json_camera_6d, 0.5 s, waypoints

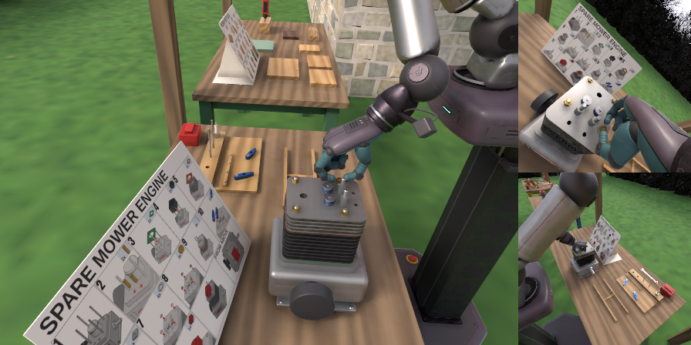R 157 18 678, -3 81 59, -100 -1 -3, 5, tips 17 32 106, 18 62 109, 7 43 67, -10 41 60, -22 41 54. Base. Camera 628, 3 -81 -59
{"arm": {"position": [0.157, 0.018, 0.678], "rotation": [0.017, 0.588, -0.809, -1.000, -0.010, -0.029], "gripper": 0.005, "thumb": [0.017, 0.032, 0.106], "index": [0.018, 0.062, 0.109], "middle": [0.007, 0.043, 0.067], "ring": [-0.010, 0.041, 0.060], "little": [-0.022, 0.041, 0.054]}, "base": [0.000, 0.000, 0.000]}

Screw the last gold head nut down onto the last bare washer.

{"arm": {"position": [0.158, 0.018, 0.678], "rotation": [0.175, 0.579, -0.796, -0.984, 0.083, -0.157], "gripper": 0.006, "thumb": [0.017, 0.033, 0.106], "index": [0.018, 0.061, 0.108], "middle": [0.007, 0.043, 0.074], "ring": [-0.010, 0.041, 0.064], "little": [-0.022, 0.040, 0.058]}, "base": [0.000, 0.000, 0.000]}
